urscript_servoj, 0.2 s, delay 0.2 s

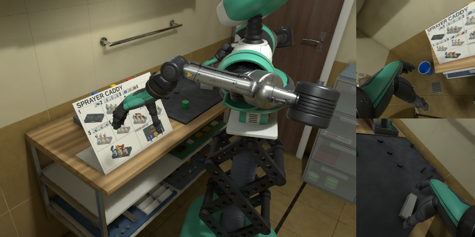R joints 97 125 -115 104 107 -39 -34, 263 -567 79, -3 9 -100, 100 2 -3, 96, tips 15 -11 123, 24 103 125, 6 105 125, -10 40 66, -21 39 59. L joints 75 132 -56 132 109 -59 6, 301 437 335, -1 0 -100, -100 0 1, 96, tips 15 12 123, 21 -106 124, 4 -106 125, -12 -107 122, -28 -104 102. Torso joints 296. Base. Camera 22 1106 797, 20 -83 -52, -96 -26 4
servoj([1.7015, 2.1841, -2.0055, 1.8214, 1.8752, -0.6875, -0.5870]) # right
rq_move(0) # right
set_thumb([0.015, -0.011, 0.123]) # right
set_index([0.024, 0.103, 0.125]) # right
set_middle([0.006, 0.105, 0.125]) # right
set_ring([-0.010, 0.040, 0.066]) # right
set_little([-0.021, 0.039, 0.059]) # right
servoj([1.3037, 2.2986, -0.9788, 2.3067, 1.8970, -1.0220, 0.1047]) # left
rq_move(0) # left
set_thumb([0.015, 0.012, 0.123]) # left
set_index([0.021, -0.106, 0.124]) # left
set_middle([0.004, -0.106, 0.125]) # left
set_ring([-0.012, -0.107, 0.122]) # left
set_little([-0.028, -0.104, 0.102]) # left
set_torso([0.296])
set_base([0.000, 0.000, 0.0000])

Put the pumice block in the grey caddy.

servoj([1.7080, 2.1743, -2.0243, 1.8067, 1.8807, -0.6771, -0.5989]) # right
rq_move(13) # right
set_thumb([0.015, -0.003, 0.124]) # right
set_index([0.024, 0.100, 0.125]) # right
set_middle([0.006, 0.100, 0.125]) # right
set_ring([-0.010, 0.041, 0.066]) # right
set_little([-0.022, 0.039, 0.059]) # right
set_base([0.000, 0.000, -0.0001])
